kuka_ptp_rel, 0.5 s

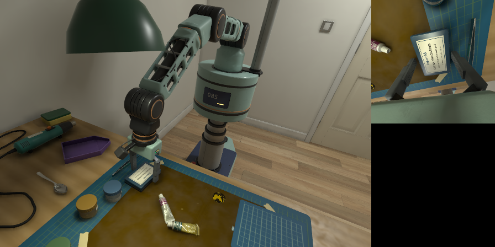R joints 2 76 -1 48 2 56 2, 765 -34 26, 0 0 -100, -10 -100 0, 75. Torso joints 167. Camera 1149 232 487, -80 -31 -51, -42 90 10

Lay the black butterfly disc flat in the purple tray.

PTP_REL {A1 -4.46, A2 -4.49, A3 -0.25, A4 6.40, A5 0.24, A6 -1.90, A7 4.33}
